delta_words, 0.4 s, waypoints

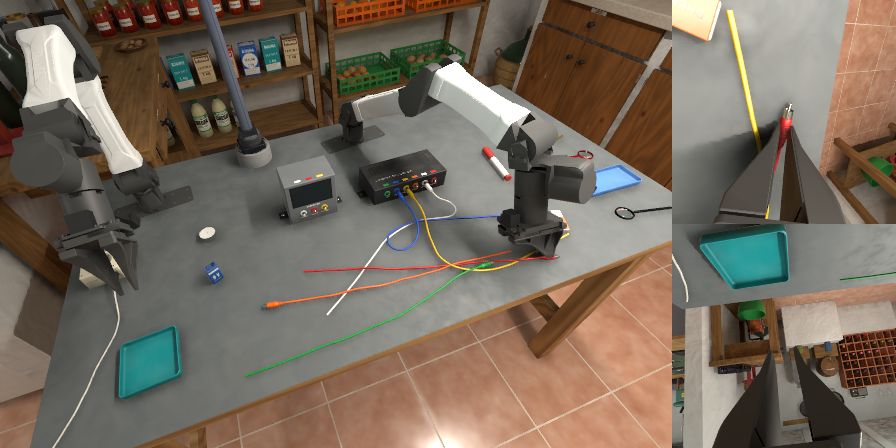R -362 445 294, 32 64 -69, 90 3 44, 19. L 408 580 433, 15 92 -37, 14 -39 -91, 9. Camera 599, -4 73 68, 100 6 0

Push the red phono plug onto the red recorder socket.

R down 1 tipaway 0 L left 5 up 10 away 20 tipaway 3 ccw 6 tipleft 2 close 9
